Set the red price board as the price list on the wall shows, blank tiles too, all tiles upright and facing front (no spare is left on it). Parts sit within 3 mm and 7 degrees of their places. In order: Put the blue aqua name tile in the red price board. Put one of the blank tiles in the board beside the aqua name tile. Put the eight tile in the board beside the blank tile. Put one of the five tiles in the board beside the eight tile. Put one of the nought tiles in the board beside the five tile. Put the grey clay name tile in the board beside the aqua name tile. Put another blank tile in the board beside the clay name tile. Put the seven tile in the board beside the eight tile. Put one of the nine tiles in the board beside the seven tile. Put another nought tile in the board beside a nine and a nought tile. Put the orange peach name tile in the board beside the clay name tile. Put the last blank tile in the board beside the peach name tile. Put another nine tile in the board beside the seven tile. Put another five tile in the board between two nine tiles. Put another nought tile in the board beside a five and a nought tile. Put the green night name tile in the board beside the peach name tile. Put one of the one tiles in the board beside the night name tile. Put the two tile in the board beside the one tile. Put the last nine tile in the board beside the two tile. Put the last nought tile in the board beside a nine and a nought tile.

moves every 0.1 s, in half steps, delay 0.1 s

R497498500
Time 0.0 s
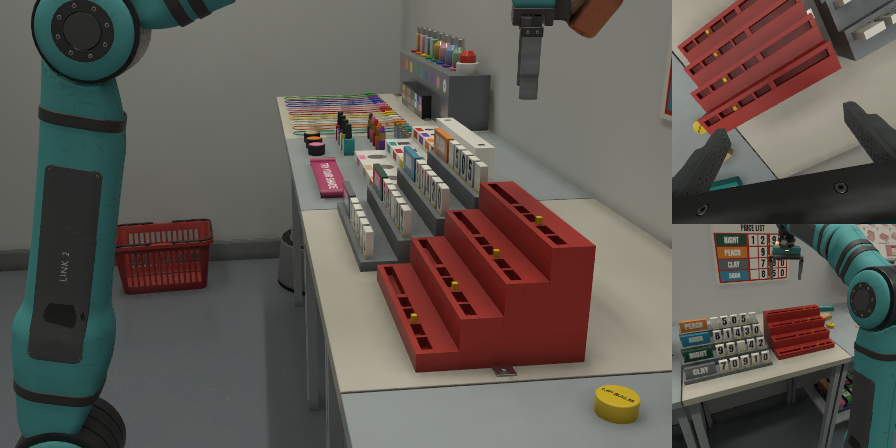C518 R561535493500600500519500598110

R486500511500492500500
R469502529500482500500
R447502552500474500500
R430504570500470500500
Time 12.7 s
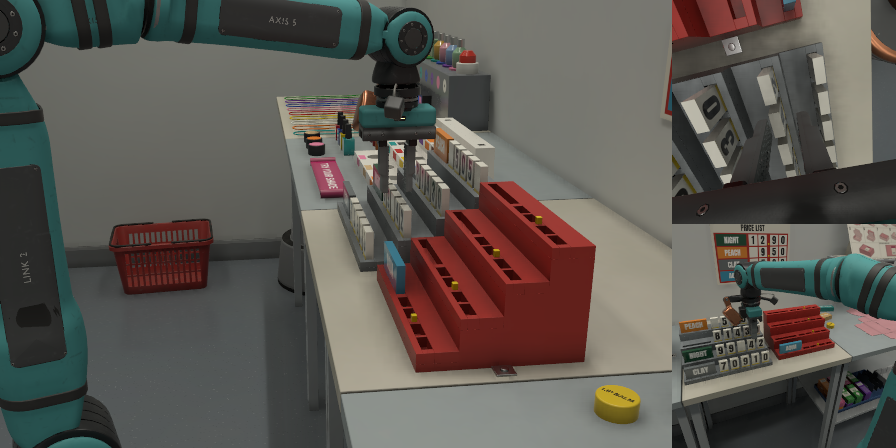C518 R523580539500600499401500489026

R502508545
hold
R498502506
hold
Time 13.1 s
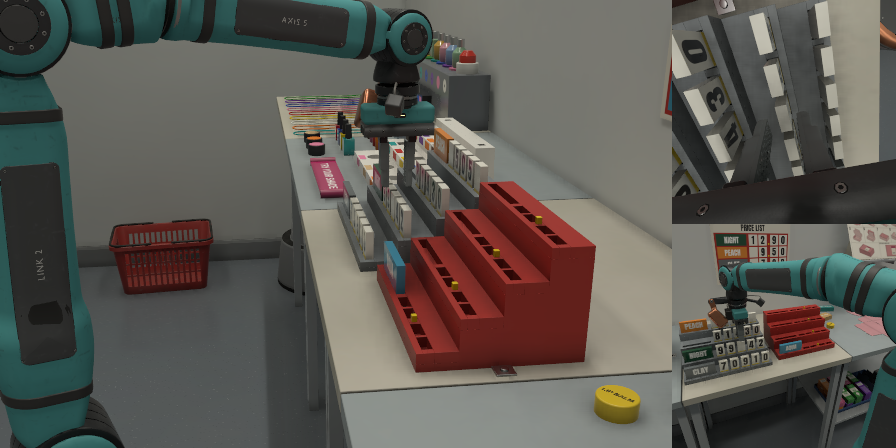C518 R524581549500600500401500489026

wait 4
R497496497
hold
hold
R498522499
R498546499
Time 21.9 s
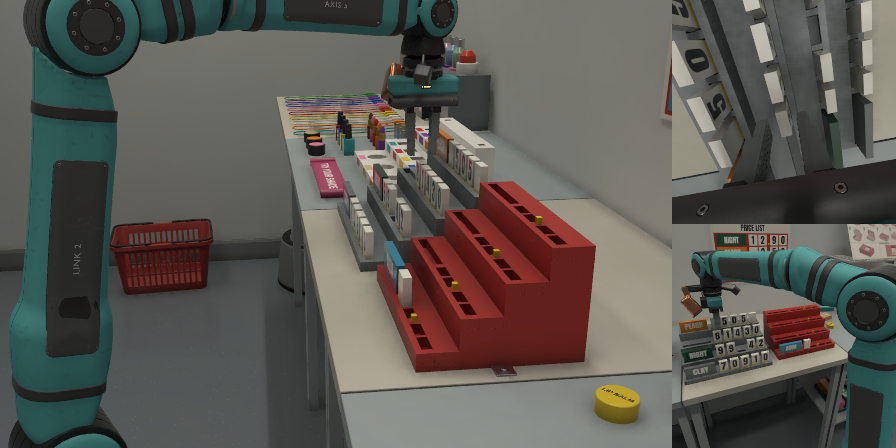C518 R536573570500600499401500489026

R498498499
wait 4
R497496497
hold
hold
R497522497
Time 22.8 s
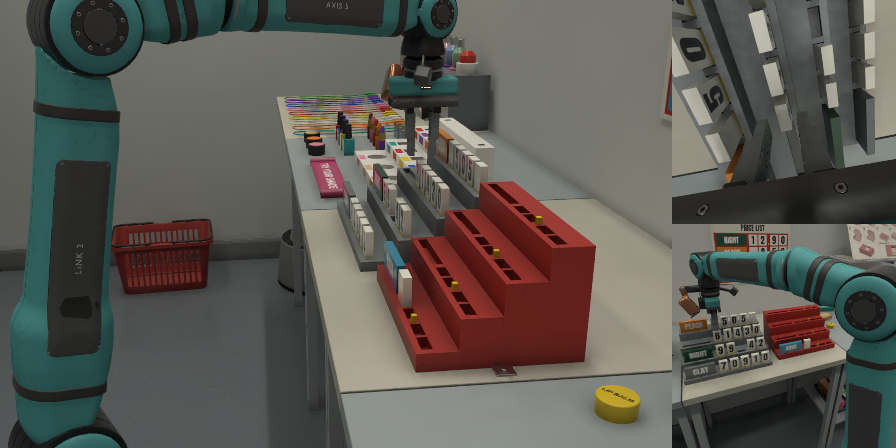C518 R536573571500600500401500489026

R497546497
R497552497
R497538497
R497518497
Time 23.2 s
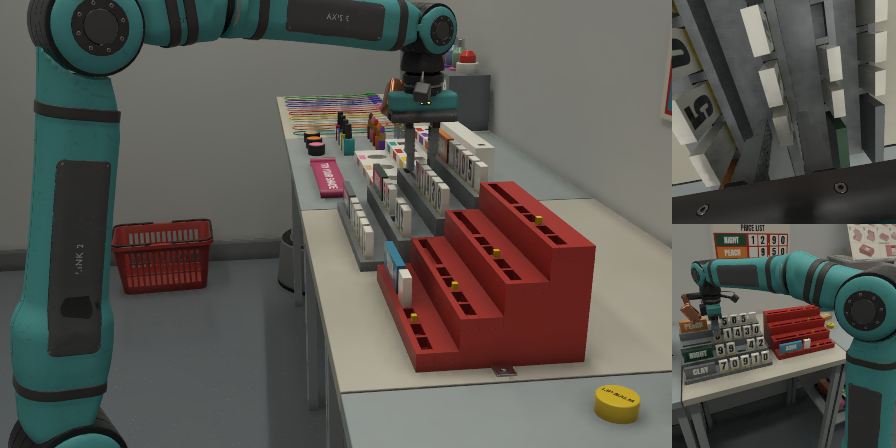C518 R536581570500600500401500489026

hold
hold
R498496499500500500474
hold
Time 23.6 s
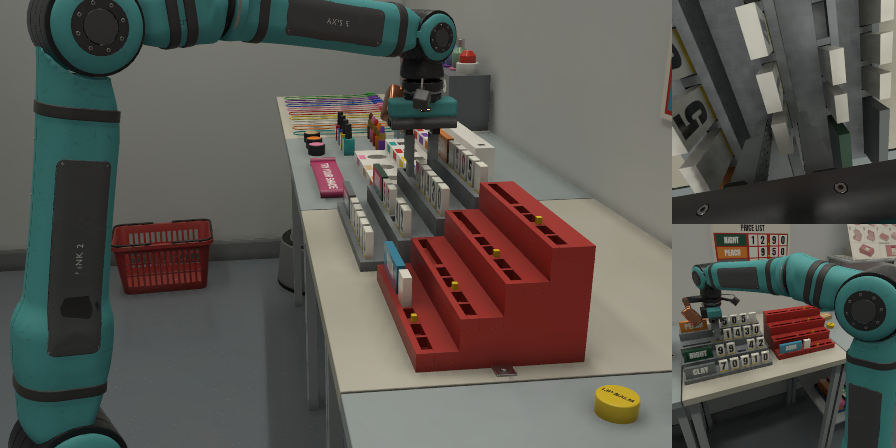C518 R536582570500600500401500489026

hold
hold
R498494499
R498472499
R498446499
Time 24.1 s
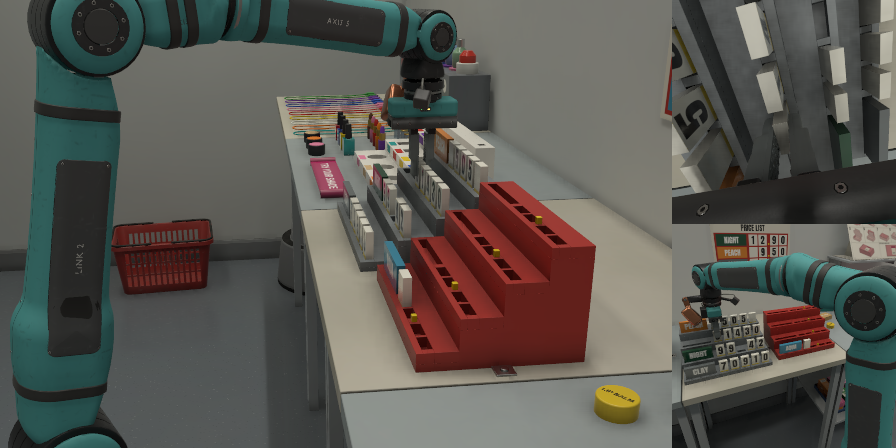C518 R536582570500600500401500489011

R498412496
R494396488
R491404457
R486430422
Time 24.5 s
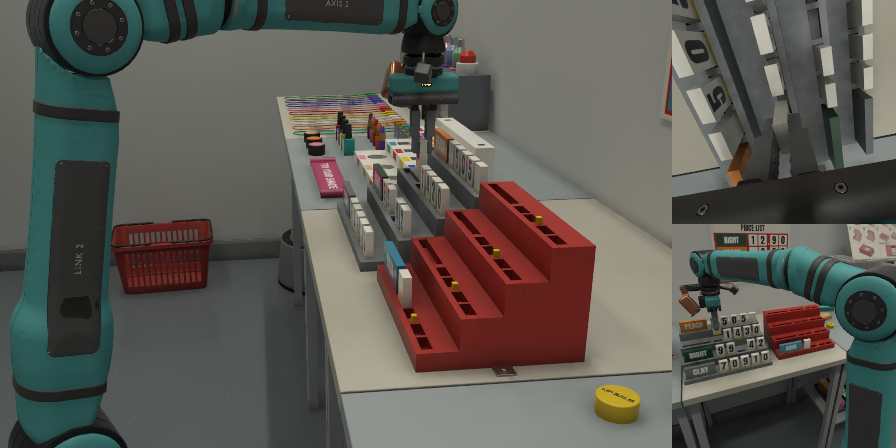C518 R536570570500600500401500489011

R483464391
R480492376
R480508373
R480514373
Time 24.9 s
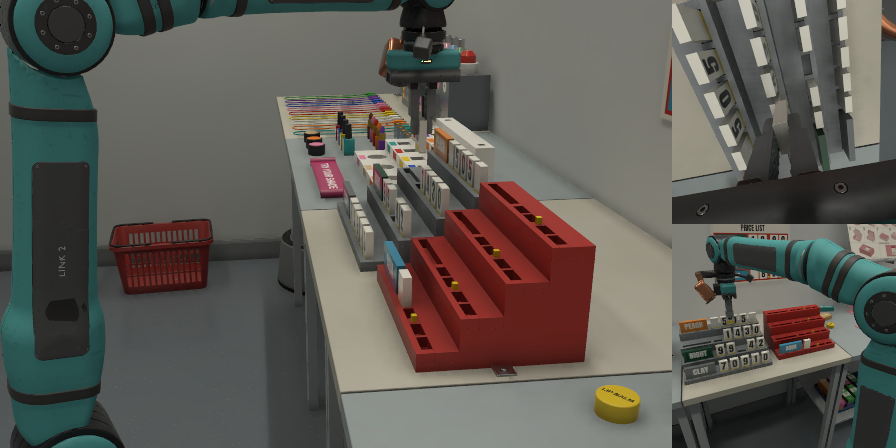C518 R534561553500600500401500489011

R480514373
R480514370
R480514370
R480514370
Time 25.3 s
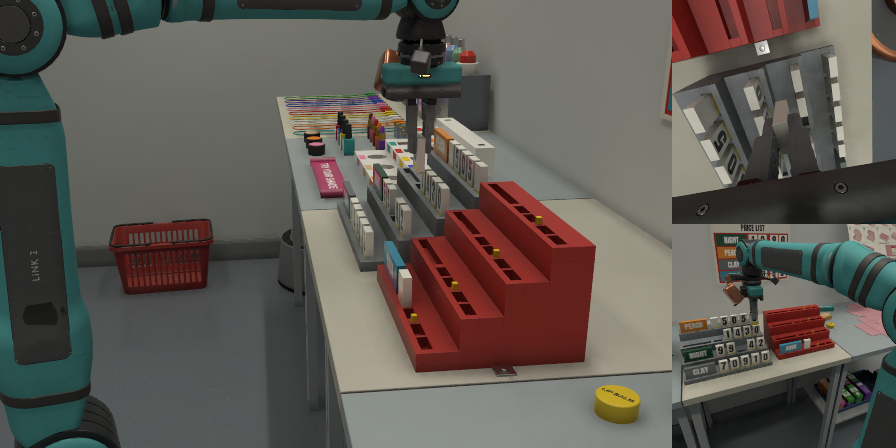C518 R531564531500600500401500489011

R481514371
R481514371
R481514371
R481514371
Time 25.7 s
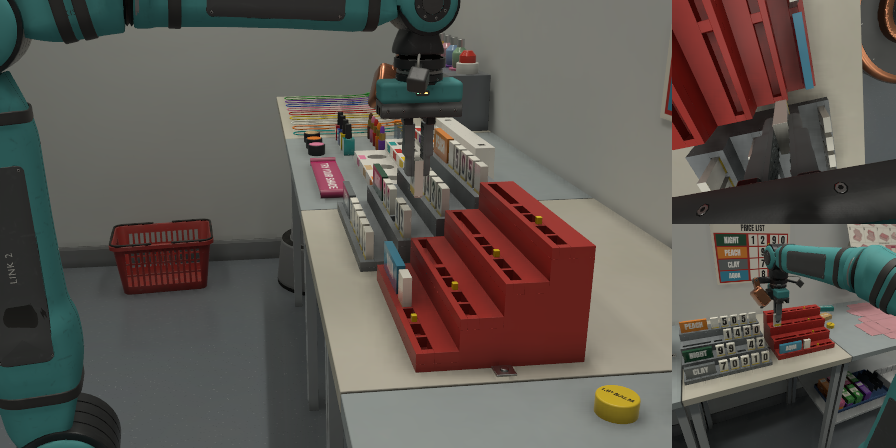C518 R528567508500600501401500489011

R481514371
R480516373
R482532380
R483550391
